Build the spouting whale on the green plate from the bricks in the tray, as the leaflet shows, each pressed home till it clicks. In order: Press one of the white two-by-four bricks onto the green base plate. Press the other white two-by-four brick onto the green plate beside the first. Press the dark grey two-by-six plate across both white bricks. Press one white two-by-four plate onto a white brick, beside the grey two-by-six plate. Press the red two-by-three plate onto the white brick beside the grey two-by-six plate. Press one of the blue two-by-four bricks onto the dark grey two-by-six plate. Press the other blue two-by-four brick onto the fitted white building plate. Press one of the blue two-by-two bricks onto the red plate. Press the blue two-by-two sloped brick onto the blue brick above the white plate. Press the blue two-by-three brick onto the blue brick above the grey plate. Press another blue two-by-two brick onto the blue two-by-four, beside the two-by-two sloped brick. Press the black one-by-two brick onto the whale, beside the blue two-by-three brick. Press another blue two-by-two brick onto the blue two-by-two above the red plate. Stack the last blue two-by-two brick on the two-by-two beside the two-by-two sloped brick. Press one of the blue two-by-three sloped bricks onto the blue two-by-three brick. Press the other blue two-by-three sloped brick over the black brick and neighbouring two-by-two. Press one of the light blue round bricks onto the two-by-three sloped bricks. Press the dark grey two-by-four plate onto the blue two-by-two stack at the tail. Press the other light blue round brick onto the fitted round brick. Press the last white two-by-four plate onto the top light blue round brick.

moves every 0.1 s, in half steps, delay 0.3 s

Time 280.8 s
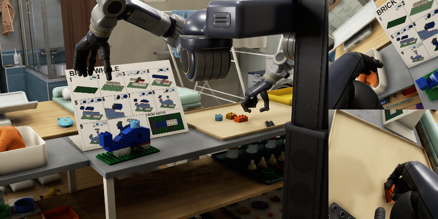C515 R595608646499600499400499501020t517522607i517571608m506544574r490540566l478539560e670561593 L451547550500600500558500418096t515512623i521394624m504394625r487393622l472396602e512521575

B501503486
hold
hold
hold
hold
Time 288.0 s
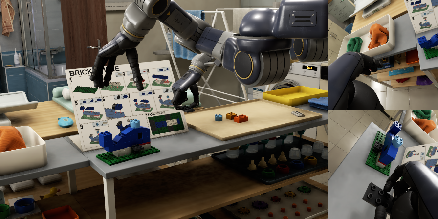C515 R512589597502600501412502453016t517525607i517567608m506545563r490543556l478542550e601547639 L472547502500600500582500442096t515512623i521394624m504394625r487393622l472396602e522521547

R412484443501494502500e407484456
R412490443501494502500e410484448
R412496441501494502500e414486441
R412500441501494502500e416492431
R412500443501494502500e419492421
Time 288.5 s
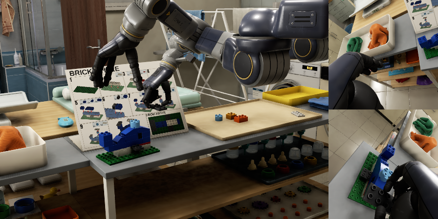C515 R488584581503600501415503448016t517525607i517567608m506545563r490543556l478542550e574542628 L472547502500600500582500442096t515512623i521394624m504394625r487393622l472396602e522521547

R412502443501494502500e424492411
R418514447501494502500e432500404
R427528453501494502500e441506398
R444538463501494502500e457506409
R461540476
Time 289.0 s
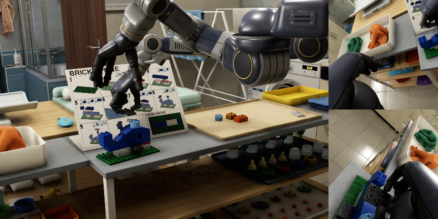C515 R463584566503600501418503443016t517525607i517567608m506545563r490543556l478542550e552540606 L472547502500600500582500442096t515512623i521394624m504394625r487393622l472396602e522521547

R482526492
R497510499
hold
hold
hold
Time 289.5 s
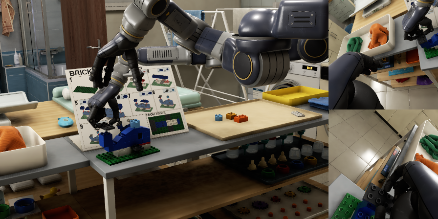C515 R451593558502600502420503440016t517525607i517567608m506545563r490543556l478542550e545541590 L472547502500600500582500442096t515512623i521394624m504394625r487393622l472396602e522521547

hold
R505498502
R507498502
R507498502
hold
hold
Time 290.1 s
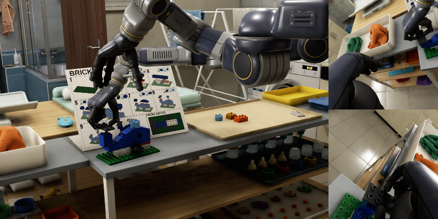C515 R451593559502600502420503440016t517525607i517567608m506545563r490543556l478542550e545542591 L472547502500600500582500442096t515512623i521394624m504394625r487393622l472396602e522521547

hold
R500506500499500503500
R498512501499502503500
R498514501
R502512499
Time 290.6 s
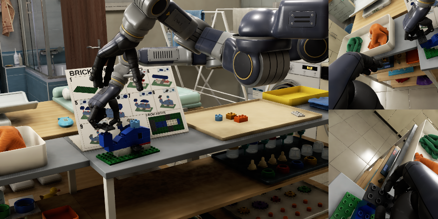C515 R451593559501600501420502440016t517525607i517567608m506545563r490543556l478542550e545542591 L472547502500600500582500442096t515512623i521394624m504394625r487393622l472396602e522521547

R504510499
R504508500
hold
hold
hold
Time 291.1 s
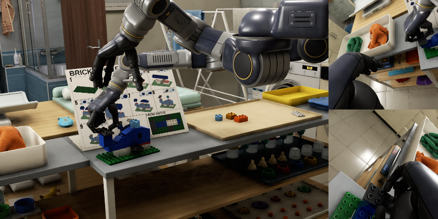C515 R450597559501600501419501441016t517525607i517567608m506545563r490543556l478542550e545544590 L472547502500600500582500442096t515512623i521394624m504394625r487393622l472396602e522521547

R504498500
R504494500
R504494500500502500500
hold
R504500500
R504504500
R504504499
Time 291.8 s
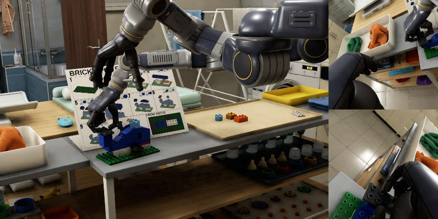C515 R450596559501600501419502442016t517525607i517567608m506545563r490543556l478542550e545544591 L472547502500600500582500442096t515512623i521394624m504394625r487393622l472396602e522521547

hold
hold
Rt502514494i503486493
hold
R504502499
R504504499t501515493
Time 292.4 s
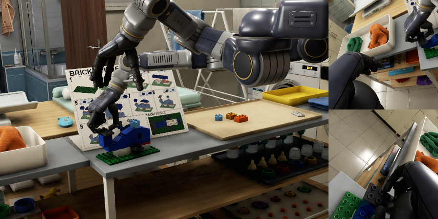C515 R450597559501600501419502442016t517525607i518567608m506545563r490543556l478542550e545544591 L472547502500600500582500442096t515512623i521394624m504394625r487393622l472396602e522521547

R504512500499500503500
R504516500497500503500
R504516500
L500500500
R504512500501500497500
R504508500503500497500
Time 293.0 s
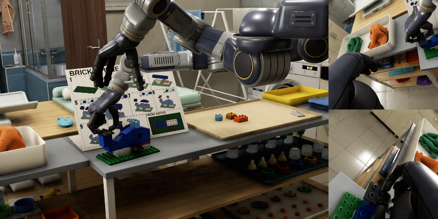C515 R450597559499600500419499442015t517526606i518568608m506545563r490543556l478542550e546545592 L472547502500600500582500442096t515512623i521394624m504394625r487393622l472396602e522521547

R504504499503500497500
R504502500
hold
hold
R506498500
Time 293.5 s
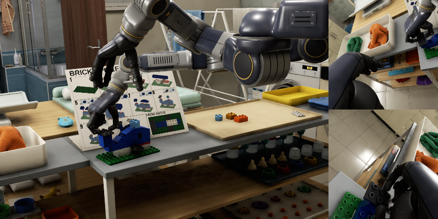C515 R450597559501600501419501442015t517526606i518568608m506545563r490543556l478542550e545544590 L472547502500600500582500442096t515512623i521394624m504394625r487393622l472396602e522521547

R506494500
R504494500500498500500
R504494500501494502500
R504498499
R504504500
hold
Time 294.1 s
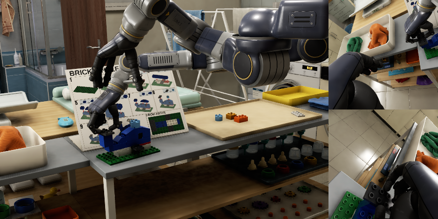C515 R450597559501600501420501440015t518525607i518567608m506545563r490543556l478542550e545544591 L472547502500600500582500442096t515512623i521394624m504394625r487393622l472396602e522521547

R504502500
hold
hold
R504500499500498500500
R504500499500496500500
R504502499
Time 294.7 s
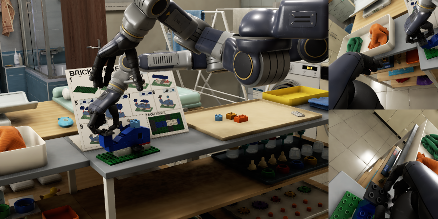C515 R450597559500600501420501440015t518526607i518567608m506545563r490543556l478542550e545545590 L472547502500600500582500442096t515512623i521394624m504394625r487393622l472396602e522521547

R504506500500498500500
R504512500
R504518500
hold
R504516500t501514495
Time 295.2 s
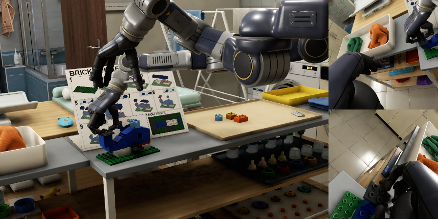C515 R450597559500600501421501438015t518526606i518568608m506545563r490543556l478542550e545545589 L472547502500600500582500442096t515512623i521394624m504394625r487393622l472396602e522521547

R504508500
R504504500
R504502500
hold
hold
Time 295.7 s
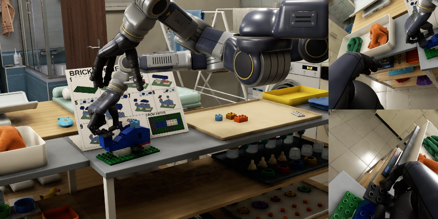C515 R450598559500600501422501438015t518526606i518568608m506545563r490543556l478542550e545545589 L472547502500600500582500442096t515512623i521394624m504394625r487393622l472396602e522521547

R505508502499500503500
R505512502496500506500
hold
R504510500
R504506500
R504500500
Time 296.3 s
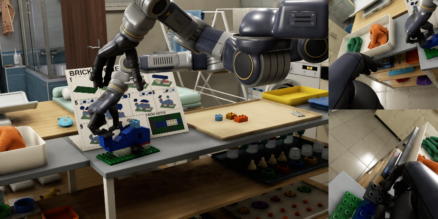C515 R450598559498600499422498438015t518526606i518568608m506545563r490543556l478542550e546546592 L472547502500600500582500442096t515512623i521394624m504394625r487393622l472396602e522521547

hold
R504500500
hold
hold
hold
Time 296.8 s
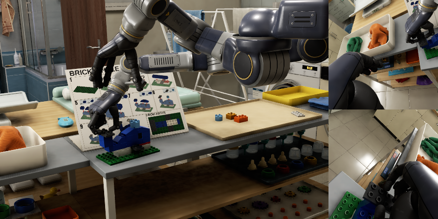C515 R450598559498600499422498438015t518526606i518568608m506545563r490543556l478542550e546546592 L472547502500600500582500442096t515512623i521394624m504394625r487393622l472396602e522521547

Rt500509497i501489496
R504502499t500502499i500497499
Rt500499500i500501500
R504498500t500497500i500503500
R504496500t500496501i500504500
R503492501t500497500
R502480499m500499504r500498504l500498503
R506466500i499501500m500499506l500499503
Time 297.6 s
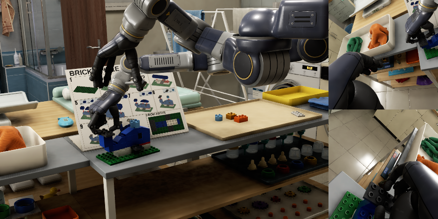C515 R451598559498600499422498438020t518522607i518571608m506545563r490543556l478542550e546546592 L472547502500600500582500442096t515512623i521394624m504394625r487393622l472396602e522521547

R526452512500506500500t499501500i499500500m500500506r500498507l501498506e518480547
R548444527500514500500m500500506l501499503e535480583
R570458540500524500500m500500506r500500503l501498503e555488601
R584476548500532500500r500500502l501499503e566490601
R592490553499536498500r500500502e576490595
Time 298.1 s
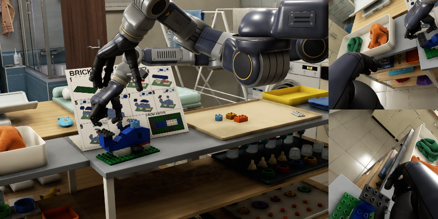C515 R455588561498600499419498442021t517522607i517572608m506544569r490541562l478540556e550542602 L472547502500600500582500442096t515512623i521394624m504394625r487393622l472396602e522521547

R593496555499536498500m500500501r500500502e575488581
R591500555499538498500r500500502l500500501e575488568
R590500558499538498500e578488560
R589504561499538498500e577492550
R586508564499538496500e578500543
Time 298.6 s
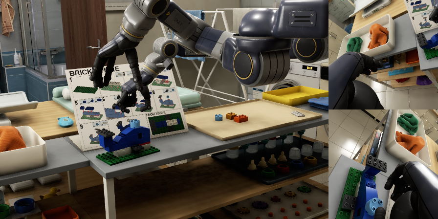C515 R479585576498600500404498472020t517523607i517572608m506544574r490541565l479539559e571539627 L472547502500600500582500442096t515512623i521394624m504394625r487393622l472396602e522521547

R584514565499538496500e575504534
R580518566499538498500e577508529
R579522569499538498500e577508522
R578522571501538497500e580510519
R576522572501536497500e580512513
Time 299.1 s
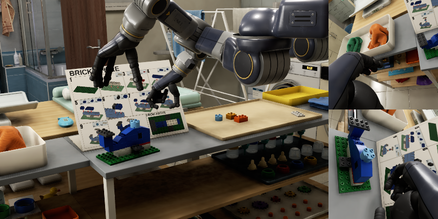C515 R502588594499600500400499508020t517523607i517572608m506544574r490541566l479539559e593539638 L472547502500600500582500442096t515512623i521394624m504394625r487393622l472396602e522521547

R574520573499536498500e580510508
R573522575499538498500e578510503
R571522576499538498500e576512497
R567520577499538498500e570510493
R566520580501538497500e569510491
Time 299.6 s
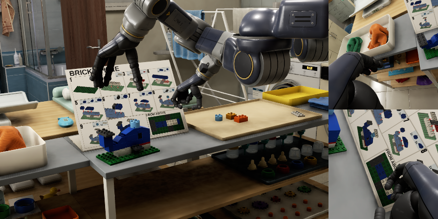C515 R523595614499600499409500542020t517523607i517572608m506544574r490541566l479539559e617542642 L472547502500600500582500442096t515512623i521394624m504394625r487393622l472396602e522521547

R565520582501538497500e566510488
R563522583499538498500e556510485
R561522584499538498500e552510485
R559520585500538500500e543508484
R555520584500538500500e537506486
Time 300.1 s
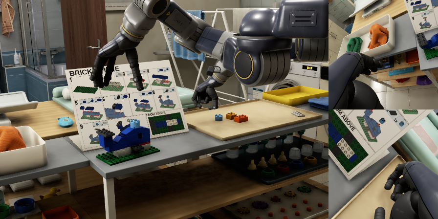C515 R541601637500600498430501572020t517523607i517572608m506544574r490541566l479539559e636545638 L472547502500600500582500442096t515512623i521394624m504394625r487393622l472396602e522521547

R552520583499536498500
R544518573501532497500
R534518558502524499500
R521512533500514500500
R509504512
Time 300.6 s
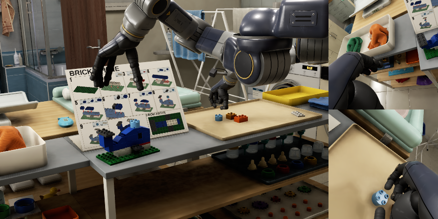C515 R555607660501600497458503591020t517523607i517572608m506544574r490541566l479539559e646548634 L472547502500600500582500442096t515512623i521394624m504394625r487393622l472396602e522521547

hold
R499498496502500499500
hold
hold
R490502491
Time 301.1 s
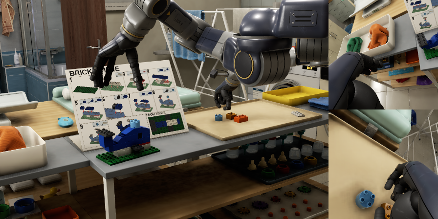C515 R558608664501600497464503593020t517523607i517572608m506544574r490541566l479539559e646549634 L472547502500600500582500442096t515512623i521394624m504394625r487393622l472396602e522521547

R477510483e474504510
R477522485502498499500e476506509
R490532491
R499528496
R501518497
